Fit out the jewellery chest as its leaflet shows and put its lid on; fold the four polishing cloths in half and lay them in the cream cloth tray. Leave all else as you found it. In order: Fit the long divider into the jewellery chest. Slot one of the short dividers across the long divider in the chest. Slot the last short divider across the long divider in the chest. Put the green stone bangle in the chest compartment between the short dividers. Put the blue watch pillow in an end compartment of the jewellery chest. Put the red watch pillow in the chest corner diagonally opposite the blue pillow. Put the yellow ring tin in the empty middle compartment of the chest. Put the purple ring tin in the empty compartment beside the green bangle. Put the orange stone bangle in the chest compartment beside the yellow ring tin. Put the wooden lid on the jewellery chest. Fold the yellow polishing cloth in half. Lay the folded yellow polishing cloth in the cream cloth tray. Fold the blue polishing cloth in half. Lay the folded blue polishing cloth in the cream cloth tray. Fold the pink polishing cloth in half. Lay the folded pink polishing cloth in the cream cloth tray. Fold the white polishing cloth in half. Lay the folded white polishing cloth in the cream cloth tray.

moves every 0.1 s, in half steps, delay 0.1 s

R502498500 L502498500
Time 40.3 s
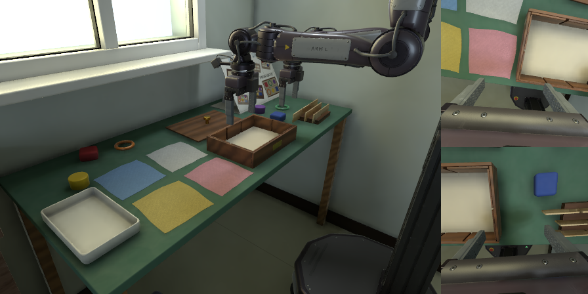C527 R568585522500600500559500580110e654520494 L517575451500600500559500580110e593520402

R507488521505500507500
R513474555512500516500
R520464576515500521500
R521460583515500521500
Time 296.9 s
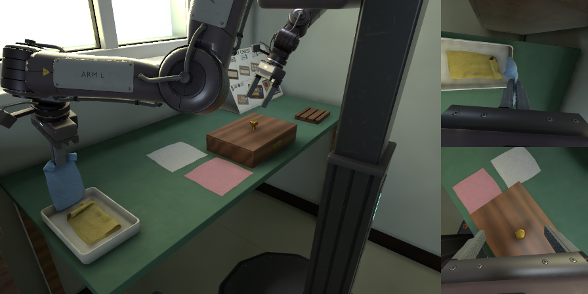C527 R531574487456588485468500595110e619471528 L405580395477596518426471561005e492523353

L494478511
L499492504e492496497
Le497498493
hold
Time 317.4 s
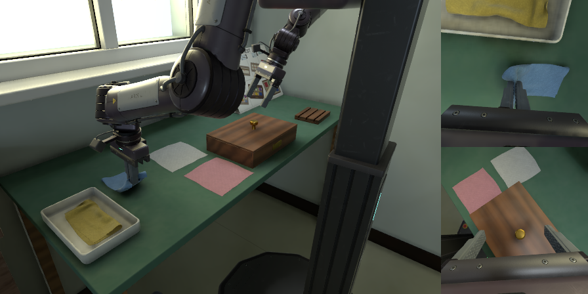C527 R531574487456588485468500595110e619471528 L439608416494600505424492565004e496525354

L482452509503500505500
L483452507503500505500
L483452505503500505500
L481454503503500505500
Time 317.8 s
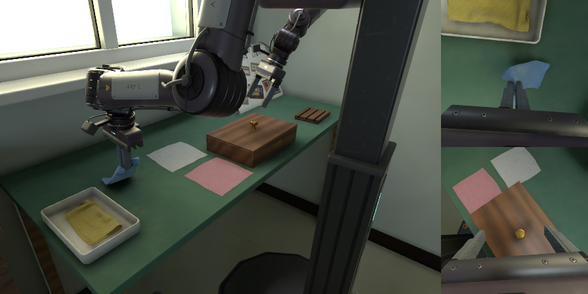C527 R531574487456588485468500595110e619471528 L435598419491599508424488564004e497526356

L480454501503500505500
L478454500504500503500
L478454500504500503500e510510540
L478454498503500505500e518512550
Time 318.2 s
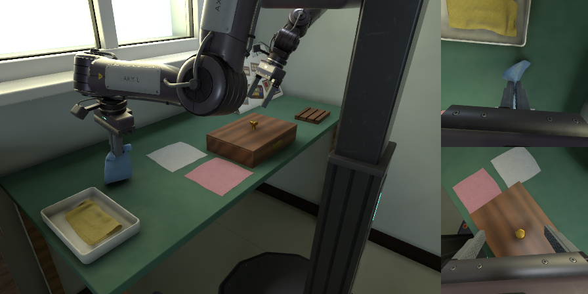C527 R531574487456588485468500595110e619471528 L430588419488599511425484564004e498527360

L479456494503500505500e518510550
L478460488503500505500e514508551
L477466482e510506550
L476474474502500502500e506502548
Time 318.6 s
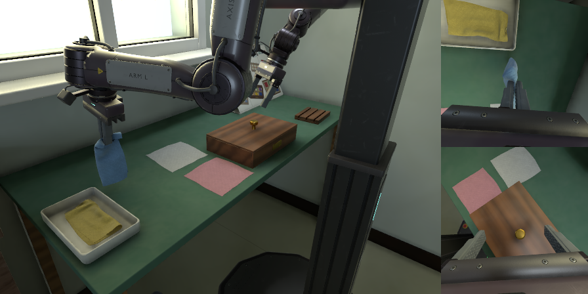C527 R531574487456588485468500595110e619471528 L426580418485598513426480564004e502529371

L475482466e504500539
L477488458e499500532
L477490456e496498526
L475492455e491498517
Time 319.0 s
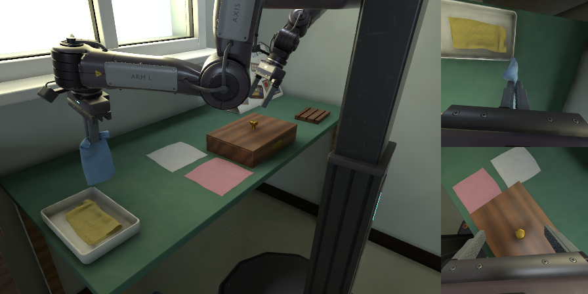C527 R531574487456588485468500595110e619471528 L420575411484598514426479564004e504529381

L475496457e487498506
L471500457e484498497
L468502458e482498489
L468506460
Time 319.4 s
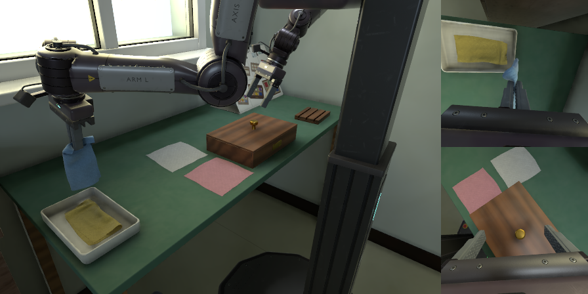C527 R531574487456588485468500595110e619471528 L413575401484598514426479564004e501529384

L468508462
L469508465
L481512479
L495518491
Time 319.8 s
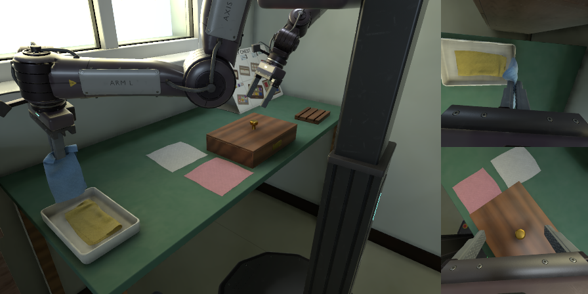C527 R531574487456588485468500595110e619471528 L406577394484598514426479564004e496528379

L502518498
L502516498
L504516499
L505516495500500500500
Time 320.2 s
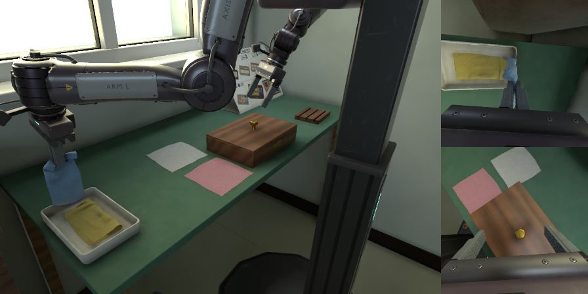C527 R531574487456588485468500595110e619471528 L406581393484598513426479564004e496528374

L514516488498500498500
L524516480495500495500
L528514478495500493500
L528514476495500493500
